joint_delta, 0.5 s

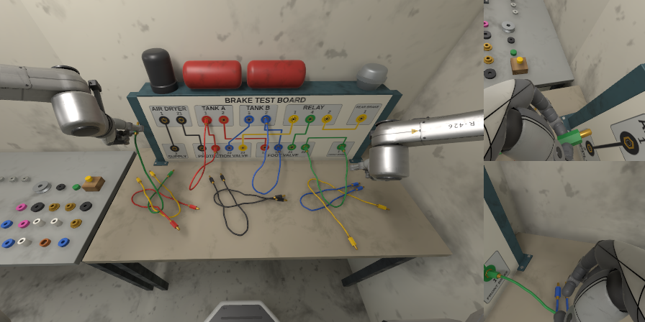R joints 93 80 -119 118 -136 65 -1, 564 -429 194, 57 18 -80, 3 -98 -20, 10, tips 17 32 122, 19 69 124, 7 47 80, -11 43 71. L joints 107 82 -119 112 -118 47 -7, 642 348 307, 64 -46 -61, -14 -86 50, 0, tips 18 -40 121, 19 -64 123, 7 -48 68, -11 -46 60. Torso joints 826. Base. Head -1 47. Camera 134 0 704, 68 -1 -73, -1 -100 0

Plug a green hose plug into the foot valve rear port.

R500500500501500501500500t500500499i500500500m500500500r500500500 L504505502501507501494499t502472487i507528480m500500500r500500500 B500500500
